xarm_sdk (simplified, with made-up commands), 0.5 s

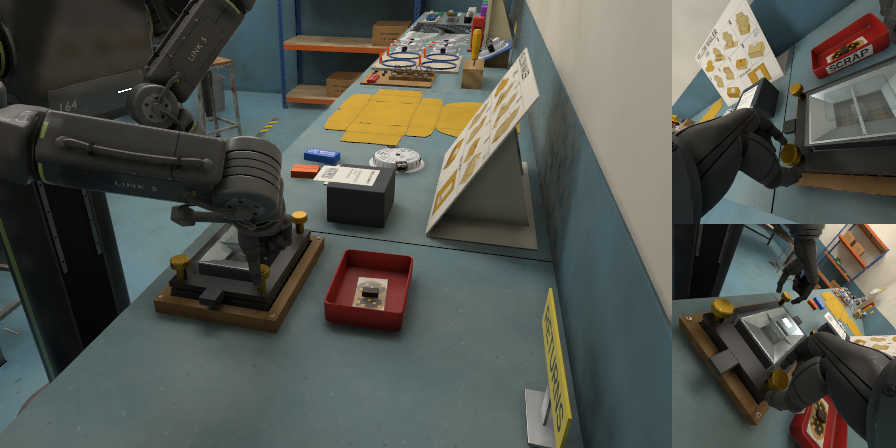R 540 -120 78, 0 0 -100, -50 86 0, 21, tips 13 16 104, 13 63 105, 6 36 62, -8 34 56, -18 33 50. L 379 16 78, 1 0 -100, -69 -72 -1, 21, tips 12 -16 104, 13 -63 105, 5 -37 62, -8 -34 56, -18 -33 50. Base. Camera 929 -600 473, -43 77 -47, 87 49 -1
right.set_servo_cartesian([540.4, -120.4, 78.2, 179.8, 0.3, -149.8])
right.set_gripper_position(220)
right.move_thumb(13.0, 16.0, 104.1)
right.move_index(12.9, 62.9, 105.3)
right.move_middle(5.6, 36.1, 61.9)
right.move_ring(-8.4, 34.1, 55.6)
right.move_little(-18.1, 32.9, 49.9)
left.set_servo_cartesian([379.1, 16.5, 78.3, -179.5, -0.1, -43.6])
left.set_gripper_position(221)
left.move_thumb(12.0, -16.2, 104.1)
left.move_index(12.7, -62.8, 105.0)
left.move_middle(5.2, -36.7, 62.2)
left.move_ring(-7.9, -33.8, 55.6)
left.move_little(-17.6, -32.9, 50.0)
base.move(0.0, 0.0, 0.0)

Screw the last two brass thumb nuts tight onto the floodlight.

right.set_servo_cartesian([541.0, -120.8, 79.2, 180.0, 0.2, -149.9])
right.move_thumb(12.8, 15.8, 104.1)
right.move_middle(5.6, 36.1, 62.0)
right.move_ring(-8.5, 34.0, 55.0)
right.move_little(-18.0, 32.9, 49.6)
left.set_servo_cartesian([379.2, 16.8, 78.4, -179.6, -0.1, -43.7])
left.set_gripper_position(222)
left.move_thumb(12.1, -16.0, 104.1)
left.move_index(12.7, -62.7, 104.9)
left.move_middle(5.2, -36.8, 62.3)
left.move_little(-17.4, -32.9, 50.1)
base.move(0.1, 0.0, 0.0)
